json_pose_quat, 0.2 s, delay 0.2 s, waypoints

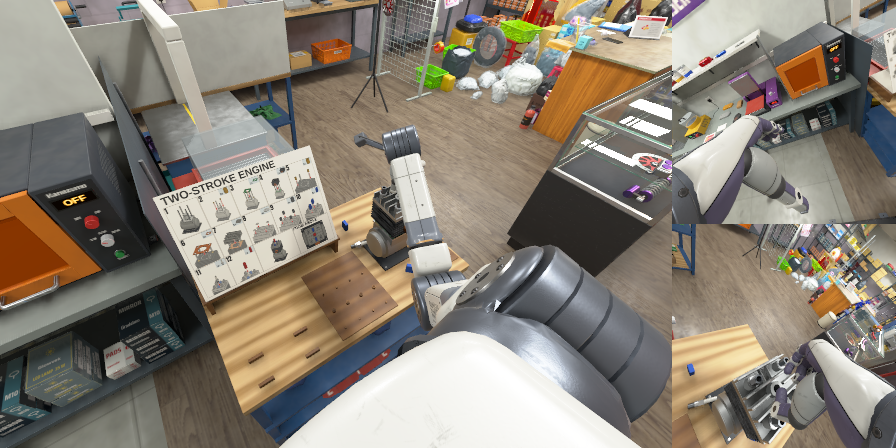R 457 -634 271, 0 0 -100, 31 -95 0, 12, tips 17 28 107, 17 66 108, 7 44 74, -10 40 66, -21 39 59. L 395 466 514, 0 -17 -98, -100 -1 0, 96, tips 15 12 123, 21 -106 124, 4 -106 125, -13 -107 122, -28 -104 102. Base. Head -44 47. Camera 107 -55 815, 49 -48 -73, -70 -72 0
{"right": {"position": [0.457, -0.634, 0.271], "rotation": [0.001, 0.987, 0.158, 0.002], "gripper": 0.012, "thumb": [0.017, 0.028, 0.107], "index": [0.017, 0.066, 0.108], "middle": [0.007, 0.044, 0.074], "ring": [-0.010, 0.040, 0.066], "little": [-0.021, 0.039, 0.059]}, "left": {"position": [0.395, 0.466, 0.514], "rotation": [0.061, 0.706, -0.702, 0.062], "gripper": 0.096, "thumb": [0.015, 0.012, 0.123], "index": [0.021, -0.106, 0.124], "middle": [0.004, -0.106, 0.125], "ring": [-0.013, -0.107, 0.122], "little": [-0.028, -0.104, 0.102]}, "base": [0.000, 0.000, 0.000], "head": [-0.770, 0.819]}

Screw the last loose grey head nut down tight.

{"right": {"position": [0.446, -0.643, 0.271], "rotation": [-0.002, 0.917, 0.400, 0.004], "middle": [0.006, 0.043, 0.074], "little": [-0.021, 0.040, 0.060]}, "left": {"position": [0.395, 0.467, 0.514], "rotation": [0.060, 0.706, -0.703, 0.061]}, "head": [-0.762, 0.820]}
